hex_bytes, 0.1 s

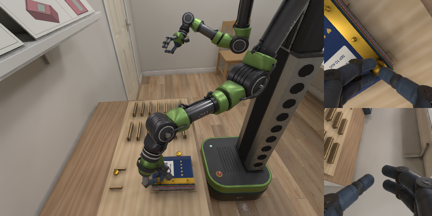R 2 325 993, -70 21 -68, -15 -98 -15, 11, tips 0 -14 145, 12 14 147, -12 14 147. L -59 570 310, 9 99 8, -71 12 -69, 3, tips 0 10 142, 12 -11 145, -12 -11 145. Base. Camera 1452, -4 62 79, 100 7 0

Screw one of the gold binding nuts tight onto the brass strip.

800800800800800800EA08008008008008008008008008007FE7FC7D98017DF6E5CC880081B8008007E47FE8007F17FF800800800
